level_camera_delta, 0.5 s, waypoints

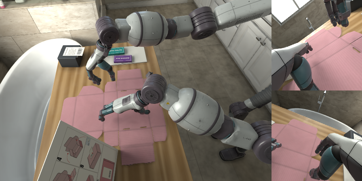R -165 627 531, 30 94 -13, -95 31 4, 60, tips 22 18 153, 30 98 155, 6 98 155. L -63 692 363, -1 100 0, 100 1 9, 119, tips 22 44 130, 30 -160 130, 6 -160 132. Base. Camera 723, -2 81 59, 100 2 0

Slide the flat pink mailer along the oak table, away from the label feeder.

R500501500500500500501t500499500i500500500m500500500 L500546502500500500500t500500500m500500500 B500500500
